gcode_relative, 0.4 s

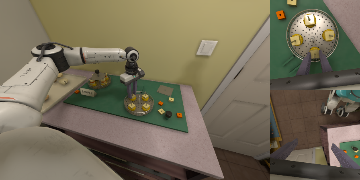R 398 -300 263, 0 0 -100, 0 100 0, 128. L 504 287 36, 0 0 -100, -97 26 0, 29. Base. Head 32 39. Camera 141 44 432, 66 41 -63, 52 -85 0

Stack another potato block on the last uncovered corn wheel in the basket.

T2 G91 G1 X0.5 Y-0.7 Z7.0 A0.0 B0.0 C0.0 S44.4
